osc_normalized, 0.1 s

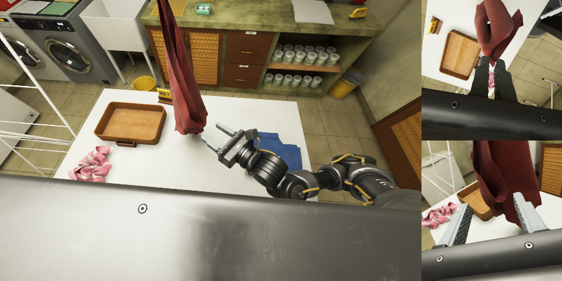R 374 23 379, 61 78 -17, 79 -62 0, 59. L 510 141 702, 0 0 -100, -98 -18 0, 9. Base. Head 5 62. Camera 115 5 816, 47 4 -88, 9 -100 0

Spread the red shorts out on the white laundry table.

[0.000, 0.000, 0.000, 0.000, 0.000, 0.000, -0.08, 0.000, 0.000, 0.000, 0.000, 0.000, 0.000, 0.91, 0.000, 0.000, 0.000, 0.000, 0.000]
